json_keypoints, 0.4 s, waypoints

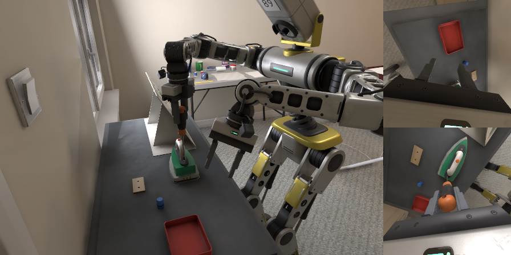R 518 3 248, 0 0 -100, -85 -52 0, 33. L 507 240 191, 41 2 -91, 74 -59 32, 54. Base. Camera 783 717 574, -35 -83 -43, -91 41 -4
{"right": {"points": [517.8, 2.6, 367.5, 540.2, 16.6, 247.5, 495.2, -10.7, 247.5]}, "left": {"points": [458.1, 238.4, 300.2, 534.5, 218.4, 202.6, 479.8, 262.2, 178.9]}, "base": [0.0, 0.0, 0.000]}

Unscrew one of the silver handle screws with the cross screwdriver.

{"right": {"points": [519.1, 4.2, 364.1, 522.2, 13.3, 244.1, 514.3, -5.4, 244.2]}, "left": {"points": [458.1, 238.4, 300.4, 534.4, 218.4, 202.7, 479.8, 262.1, 179.0]}}
